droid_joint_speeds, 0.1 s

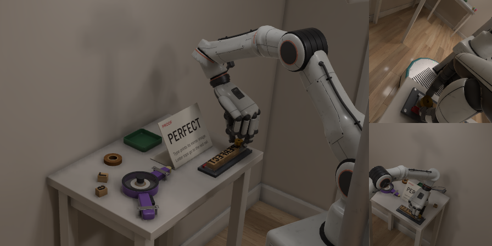R joints -5 43 74 -53 122 121, 596 -15 50, 0 1 -100, -92 -38 0, 12, tips 21 42 177, 22 87 178, 10 64 99, -14 59 88, -31 57 80. Torso joints 418. Camera -776 1041 993, 76 -47 -46, -50 -87 6

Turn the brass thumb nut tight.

[0.00, 0.00, 0.00, 0.00, 0.00, 0.00, 0.88, -0.026, 0.000, -0.005, 0.024, 0.005, -0.004, 0.000, 0.000, 0.000, 0.000, 0.000, 0.000, 0.000, 0.000, 0.000, 0.000]
